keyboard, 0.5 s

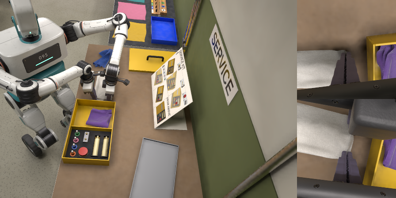R -180 1116 898, 15 99 7, 3 6 -100, 2. L -96 1117 894, -9 99 6, 1 7 -100, 2. Base. Camera 1131, 10 77 63, 99 -13 0

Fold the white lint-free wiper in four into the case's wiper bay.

R> a1 r23 w3 x2 L> r24 w4 x2
